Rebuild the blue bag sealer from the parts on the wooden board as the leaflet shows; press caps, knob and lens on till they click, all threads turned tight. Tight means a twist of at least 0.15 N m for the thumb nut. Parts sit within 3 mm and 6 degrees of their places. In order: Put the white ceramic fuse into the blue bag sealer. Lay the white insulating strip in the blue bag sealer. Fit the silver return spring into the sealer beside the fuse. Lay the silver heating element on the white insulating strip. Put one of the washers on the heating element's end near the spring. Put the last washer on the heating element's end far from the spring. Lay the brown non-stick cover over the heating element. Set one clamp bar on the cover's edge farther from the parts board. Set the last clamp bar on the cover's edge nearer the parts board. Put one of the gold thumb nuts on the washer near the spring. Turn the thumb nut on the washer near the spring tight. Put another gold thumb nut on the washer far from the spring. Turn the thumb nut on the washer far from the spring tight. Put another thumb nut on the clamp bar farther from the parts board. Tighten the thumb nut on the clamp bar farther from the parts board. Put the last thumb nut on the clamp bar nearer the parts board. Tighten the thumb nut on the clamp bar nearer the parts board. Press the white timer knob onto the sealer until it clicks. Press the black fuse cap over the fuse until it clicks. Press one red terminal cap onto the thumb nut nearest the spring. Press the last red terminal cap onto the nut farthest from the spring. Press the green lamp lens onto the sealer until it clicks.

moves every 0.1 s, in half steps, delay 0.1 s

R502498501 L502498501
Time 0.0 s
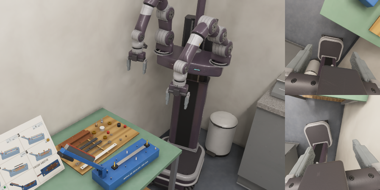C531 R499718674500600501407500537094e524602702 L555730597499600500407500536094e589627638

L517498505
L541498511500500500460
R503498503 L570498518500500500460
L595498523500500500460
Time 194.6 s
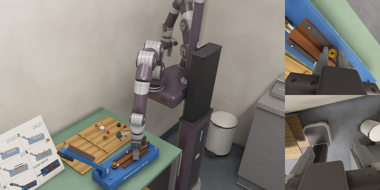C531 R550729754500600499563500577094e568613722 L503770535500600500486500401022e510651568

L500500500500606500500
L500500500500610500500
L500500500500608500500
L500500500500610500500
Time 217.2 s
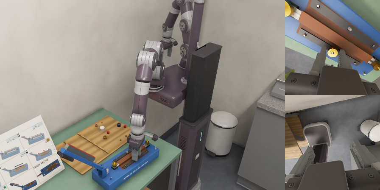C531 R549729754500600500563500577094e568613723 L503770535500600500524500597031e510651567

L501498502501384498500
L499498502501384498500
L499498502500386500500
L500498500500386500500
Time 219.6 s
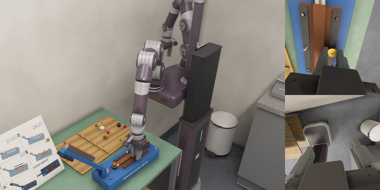C531 R549729754500600500563500577094e568613723 L503770535500600500560500420022e510651568

L502498501500608500500
L502498501500610500500
L502498501500612500500
L502498501500612500500
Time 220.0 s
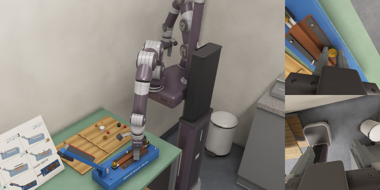C531 R549729754500600500563500577094e568613723 L503770535500600500496500400022e510651568

L502498501500612500500
L500498500500610500500
L500498500500612500500
L500498500500610500500
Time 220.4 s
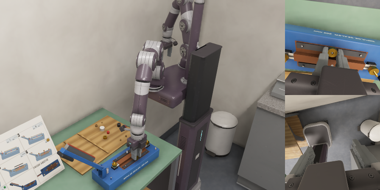C531 R549729754500600500563500577094e568613723 L503770535500600500425500434022e510651568

L500498500500612500500
L500498500500612500500
L500498500500610500500
L500498500500612500500
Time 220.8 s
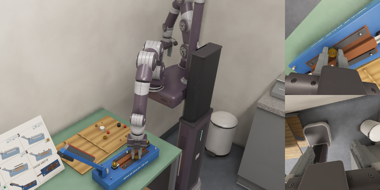C531 R550729754500600500563500577094e568613723 L503770535500600500400500508022e510651568

L500498500500610500500
L501500502500602500500
L501500502500566500500
L501498502500526500500
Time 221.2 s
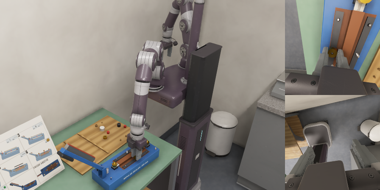C531 R549729754500600500563500577094e568613723 L503770535500600500432500574022e510651567

hold
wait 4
L503498503
hold
hold
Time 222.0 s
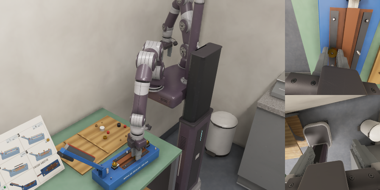C531 R549729754500600500563500577094e568613723 L503770535500600500436500577022e510651567

hold
L501498502500500500510
L501498502500500500508
hold
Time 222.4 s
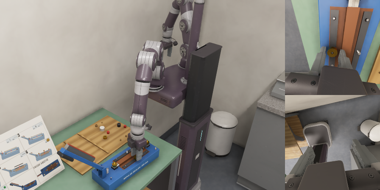C531 R549729754500600500563500577094e568613723 L503770535500600500436500577032e510651567

hold
L500496500500524500500
L500496500500564500500
L500498500500596500500
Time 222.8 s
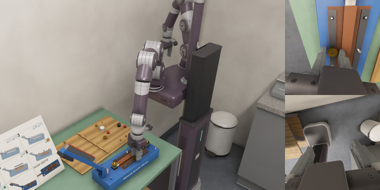C531 R549729754500600500563500577094e568613723 L503770535500600500446500584030e510651568

L499498502500606500500
L504498501500584500497
L510498501500544500500
L512502501
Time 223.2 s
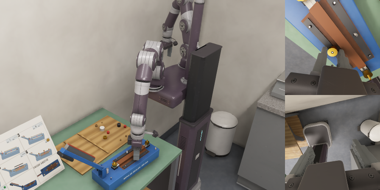C531 R549729754500600500563500577094e568613723 L504770535500600500507500600027e510651567

L508506500
L502506501
hold
hold
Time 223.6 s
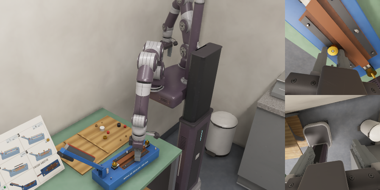C531 R550729754500600500563500577094e568613723 L505771535500600500509500600027e511652567

hold
L501498502500500500493
hold
hold
L499498502500500500493
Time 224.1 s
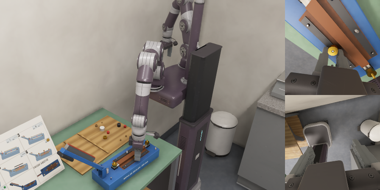C531 R549729754500600500563500577094e568613723 L505771535500600500509500600023e511652567

hold
L499498502500500500493
L499498502500508500500
L500498500499524502500
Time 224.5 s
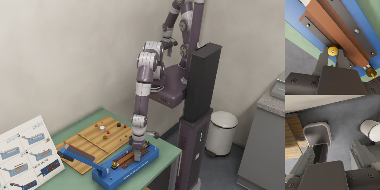C531 R550729754500600500563500577094e568613723 L505771535500600500509500600022e511652567

L500498500499536502500
L500498500500538500500
L500498500500538500500
L500498500500538500500
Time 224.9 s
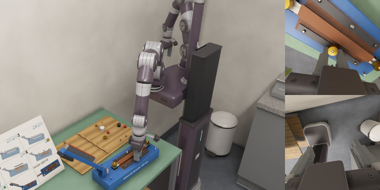C531 R549729754500600500563500577094e568613723 L505771535500600500537500593022e511652567

L500498500500540500500
L500498500500538500500
L500498500500538500500
L500498500500538500500
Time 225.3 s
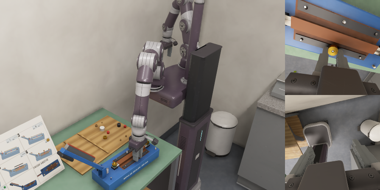C531 R549729754500600500563500577094e568613723 L504771534500600500561500579022e511652566

L500498500500540500500
L499498502500540500500
Re500500500 L499498502500540500500e500504506
L499498502500540500500
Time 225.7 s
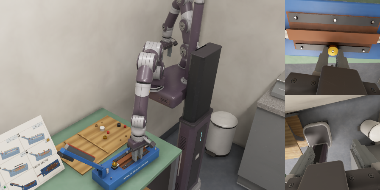C531 R549729754500600500563500577094e568613723 L504771534500600500579500562022e511652566

L499498502500540500500
L499498502500540500500
L499498502500532500500
hold
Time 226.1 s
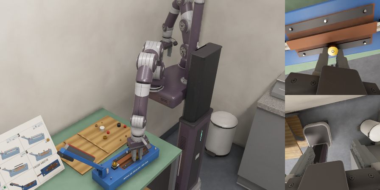C531 R549729754500600500563500577094e568613723 L504771534500600500592500539022e511652567

hold
hold
L501498502500504500510
L501498502500502500504
L498488506500500500500
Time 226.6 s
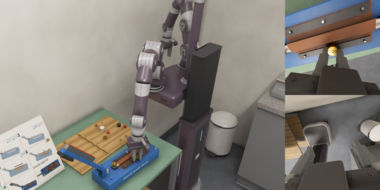C531 R549729754500600500563500577094e568613723 L504771534500600500594500535032e510652567

L494472509500496500500
L484464521500486500500
L471472538500474500500
L462484550500466500506
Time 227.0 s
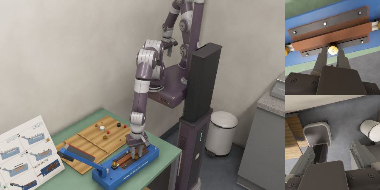C531 R550729754500600500563500577094e568613723 L502767536500600500592500539026e510649570

L457492555500462500500
L457498555500462500500
L457502553500460500500
L460506552502460501500
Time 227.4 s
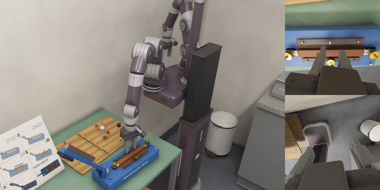C531 R549729754500600500563500577094e568613722 L492765548501600499577500564032e502644577

L460508552501460502500
L459510553499460502500
L460512552500462500500
L460512550500462500500
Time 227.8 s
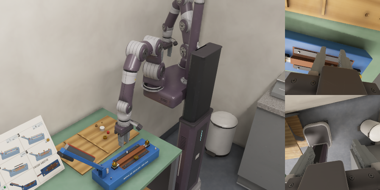C531 R549729754500600500563500577094e568613722 L484767558500600499555500584032e496645582

L460512552502460501500
L460510552501460502500
L460510550499462502500
L460512552500462500500
